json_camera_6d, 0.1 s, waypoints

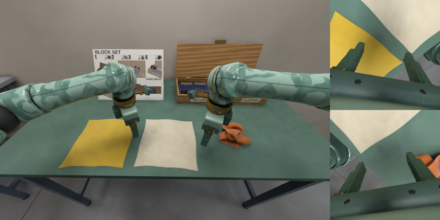R 152 82 430, 0 73 68, 45 -61 65, 80. L -129 65 474, -1 74 67, 45 60 -65, 77. Base. Head 0 43. Camera 1343, 0 -73 -68
{"right": {"position": [0.152, 0.082, 0.430], "rotation": [-0.895, -0.305, 0.325, 0.446, -0.610, 0.655], "gripper": 0.080}, "left": {"position": [-0.129, 0.065, 0.474], "rotation": [0.891, -0.299, 0.342, 0.455, 0.605, -0.654], "gripper": 0.077}, "base": [0.000, 0.000, 0.000], "head": [-0.002, 0.750]}

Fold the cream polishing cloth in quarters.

{"right": {"position": [0.147, 0.082, 0.437], "rotation": [-0.920, -0.272, 0.281, 0.391, -0.632, 0.669], "gripper": 0.080}, "left": {"position": [-0.121, 0.067, 0.480], "rotation": [0.924, -0.252, 0.286, 0.381, 0.630, -0.676], "gripper": 0.077}, "base": [0.000, 0.000, 0.001], "head": [0.013, 0.750]}
